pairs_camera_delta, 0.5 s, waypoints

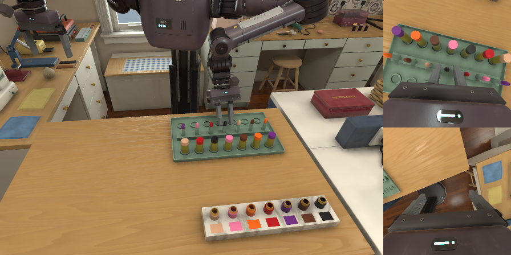R -448 -243 744, -1 75 66, -98 -13 13, 110. L 124 -24 852, 12 96 24, -96 17 -21, 30. Base. Camera 1500, 1 -75 -66

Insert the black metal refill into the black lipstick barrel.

R: position x=+0 y=+0 z=+0 | L: position x=+0 y=+14 z=+13 rotation rx=-0.1 ry=+0.0 rz=+0.1 | base forward=+0 left=+0 turn_left=+0.0
